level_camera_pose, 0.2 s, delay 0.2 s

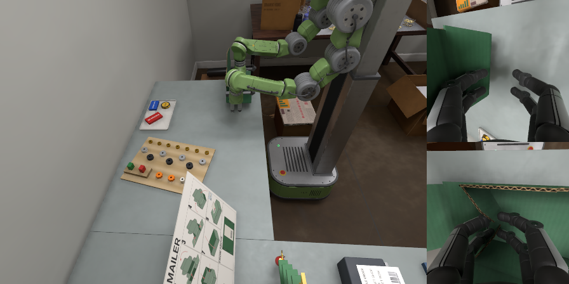R 94 808 1190, -1 100 1, -6 1 -100, 0, tips 20 -9 146, 18 7 142, -18 4 145, -18 -14 148. L 58 771 984, 2 88 47, -4 48 -88, 42, tips 19 33 146, 18 -25 146, -18 -29 146, -18 33 146. Base. Camera 852, -6 73 68, 100 8 0
R523702548499600501494501400000t500500500i500500500m500500500r500500500 L515693496502588547496548412042t500500500i500500500m500500500r500500500 B500500500

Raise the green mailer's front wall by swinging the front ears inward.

R524703546500600500494500400000t500521488i500493498m500493498r500523490 L514697497491593535495535406036t500496500i500502500m500502500r500495500
